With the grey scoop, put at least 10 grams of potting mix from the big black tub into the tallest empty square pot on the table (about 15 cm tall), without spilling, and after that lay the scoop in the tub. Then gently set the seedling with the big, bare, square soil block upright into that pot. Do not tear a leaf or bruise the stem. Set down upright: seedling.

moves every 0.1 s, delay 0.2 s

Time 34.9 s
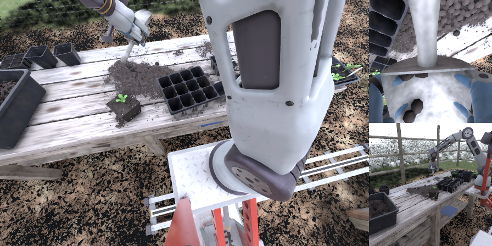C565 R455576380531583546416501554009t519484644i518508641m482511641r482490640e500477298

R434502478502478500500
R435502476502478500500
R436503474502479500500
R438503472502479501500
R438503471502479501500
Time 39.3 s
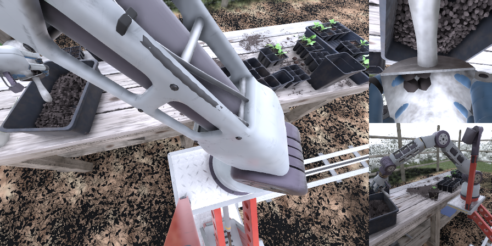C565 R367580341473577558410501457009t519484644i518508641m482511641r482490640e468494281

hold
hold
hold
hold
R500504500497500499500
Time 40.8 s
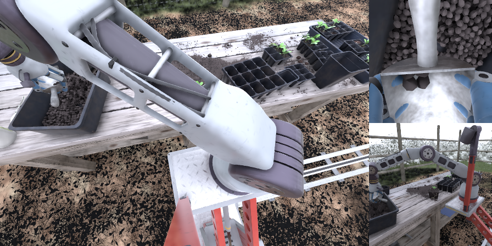C565 R368604341496599510410501456009t519484644i518508641m482511641r482490640e455519297

R501542500
R500533500
R500525501
R500518500
R500514500
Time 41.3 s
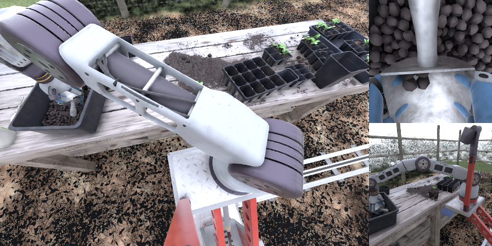C565 R368628341499600502410500456009t519484644i518508641m482511641r482490640e450534302

R500508500
hold
hold
R500500500
hold
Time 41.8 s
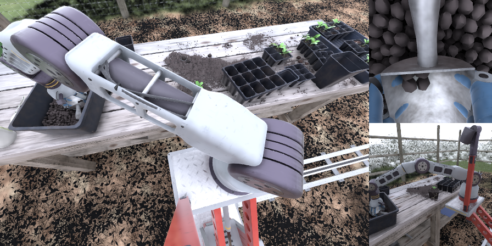C565 R368634341499600502410500456008t519484644i518508641m482511641r482490640e449537302

hold
hold
R501500500
hold
hold
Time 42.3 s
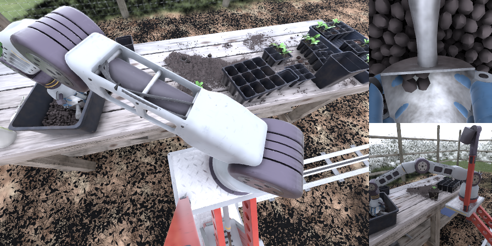C565 R368634341499600502410500456008t519484644i518508641m482511641r482490640e449537302

hold
hold
hold
hold
hold
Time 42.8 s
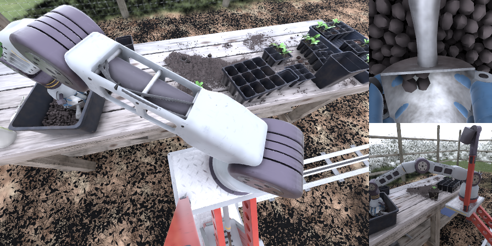C565 R368634341499600502410500456008t519484644i518508641m482511641r482490640e449537302

hold
hold
hold
hold
hold
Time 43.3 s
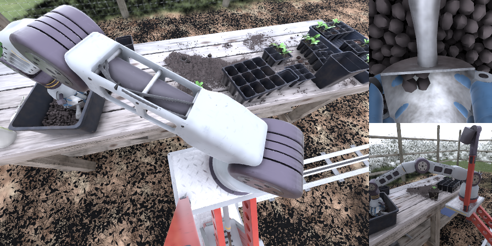C565 R368634341499600502410500456008t519484644i518508641m482511641r482490640e449537302

hold
hold
hold
hold
hold
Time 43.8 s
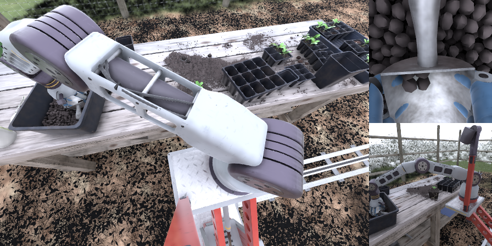C565 R368634341499600502410500456008t519484644i518508641m482511641r482490640e449537302

hold
hold
hold
hold
hold
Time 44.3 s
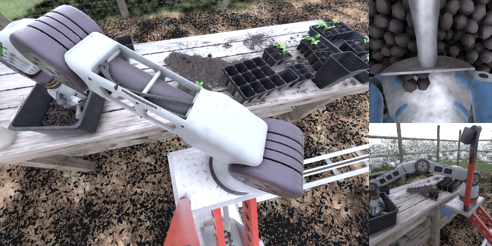C565 R368634341499600502410500456008t519484644i518508641m482511641r482490640e449537302

hold
hold
hold
hold
hold
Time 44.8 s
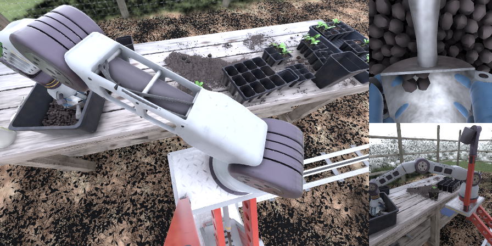C565 R368634341499600502410500456008t519484644i518508641m482511641r482490640e449537302

hold
hold
hold
hold
hold
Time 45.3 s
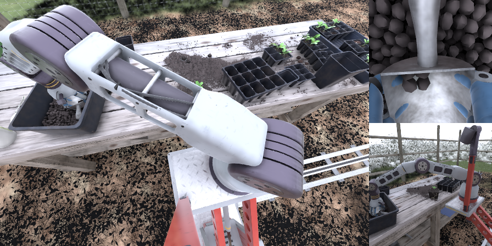C565 R368634341499600502410500456008t519484644i518508641m482511641r482490640e449537302

hold
hold
Rm500478491
Rt500506500i500489499m500487499r500510500
Rt500477508i500523511m500521510r500477511
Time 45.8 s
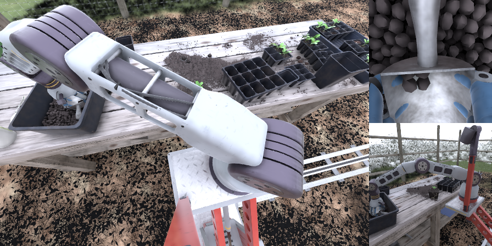C565 R368634341499600502410500456008t519484644i518508641m482511641r482490640e449537302

Rt500452505i500557508m500554507r500445508
Rt500445500i500557503m500554502r500446503
Rt500454493i500557491m500550494r500446492
Rt499468489i500540486m500526493r500460487
Rt499480490i500529486m500517494r500470487
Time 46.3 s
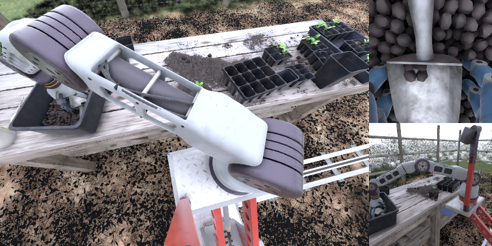C565 R368633341499600502410500456106t519437650i518558651m482559651r482443651e449537302

Rm500508496
Rt500493496i500507496r500492495
Rt501497498i500499501m500502499r500499499
R501498501t501501500i500494504m500499500r500504502
R501495501t501502501i500490506m500498501r500507504
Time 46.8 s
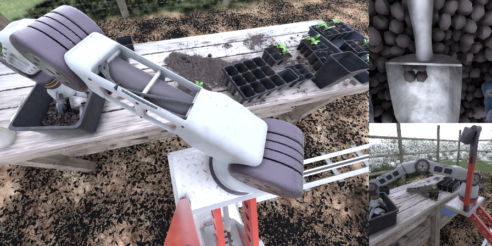C565 R368634340499600502410500456126t518416642i518593637m482581644r482409638e449537302

R501489501t501502502i500488506m500496502r500509505
R501484500t500503502i500488506m500495502r500510505
R500473500t500503502i500490504r500510504
R500461500t500504501m500497501r500507503
R499448500t500503502r500504502
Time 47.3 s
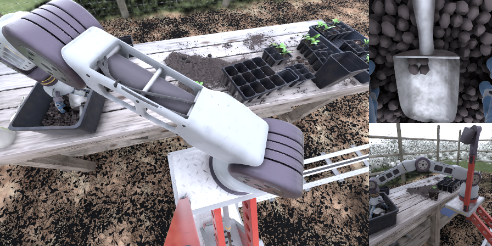C565 R368629341499600502410500456126t519421645i518579645m482576646r482420644e450535302

R500441500t500503501i500499501r500502501
R500438500t500502501
R501437500
R510443503501503502500
R524451508503506506500
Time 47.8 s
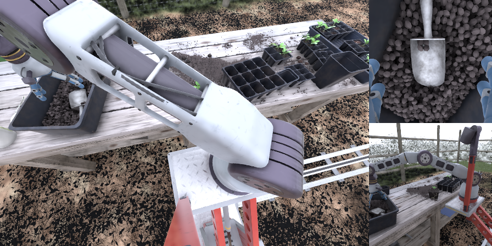C565 R368601341499600503410500456126t519426646i518575647m482574646r482426647e454524300

R538466513504509510500
R546482516505511511500
R551494516505512512500
R558495516506513513500
R565496516507515513500
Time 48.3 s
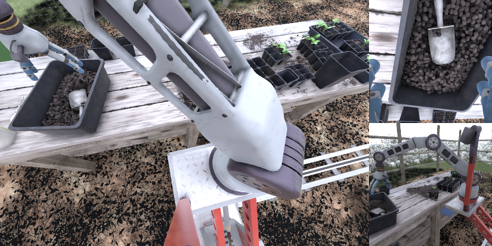C565 R384584346486599510406490468126t519426647i518574647m482574646r482426647e470499298

R570497515507516511500
R570499514506516510500
R570500512504515508500
R570501510503515506500
R570503508501515504500
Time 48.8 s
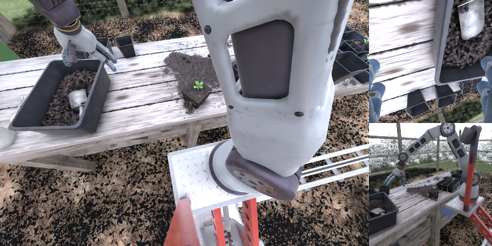C565 R416582354470592526405472491126t519426647i518574647m482574646r482426647e498476291

R570504506500515502500
R570506505498516500500
R570508503496516499500
R569510502494516497500
R568511500492515496500
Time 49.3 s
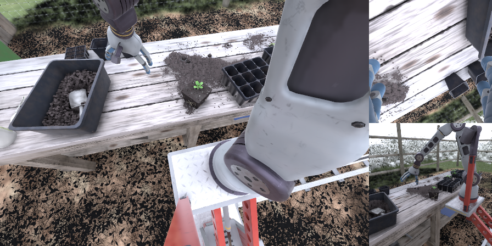C565 R451583357473590534407466516126t519426647i518574647m482574646r482426647e517466285

R568512498490515495500
R568514496488516494500
R567515495486516493500
R567516494484516493500
R565518492483516493500
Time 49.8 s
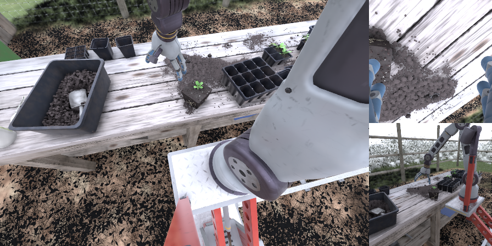C565 R486590356487596524414477545126t519426647i518574647m482574646r482426647e529464282

R560521491484515493500
R543529494488511495500
R526536499493506497500
R511534502497502498500
R504523501
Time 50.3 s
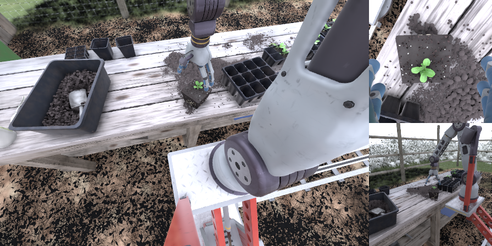C565 R514601351499600502426498567126t519426647i518574647m482574646r482426647e533465290

R501511501
hold
hold
hold
R501505500
R502511501
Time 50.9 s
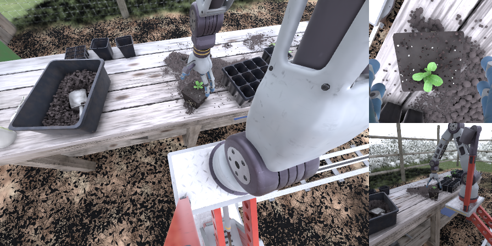C565 R516609352500600500426500568126t519426647i518574647m482574646r482426647e531469300

R502517502
R502520502
R502521501
R501519500
R500515500
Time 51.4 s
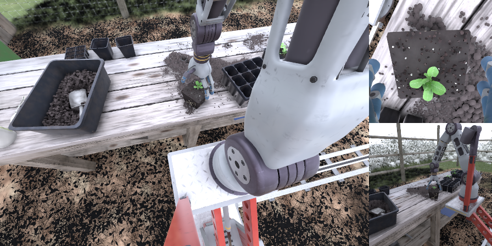C565 R517616352500600500426500568126t519426647i518574647m482574646r482426647e530471305

R500512500
hold
R500502500
hold
hold
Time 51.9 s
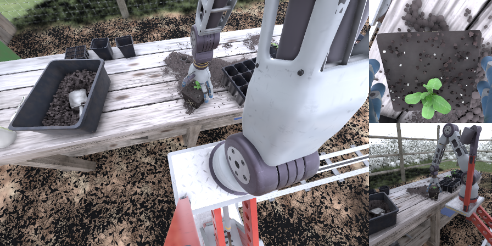C565 R517622352500600500426500568126t519426647i518574647m482574646r482426647e528475311

Rt500504500i500496500m500496500r500504500
Rt500507500i500493500m500492500r500507500
Rt500510500i500490500m500490500r500510500
Rt500510500i500490500m500489500r500510500
Rt500509500i500491500m500495500r500505500
Rt500502500i500501500m500499500r500500499
R500500500t500499502i500496502m500493502r500506502
Rt500501502i500491502m500489502r500510502
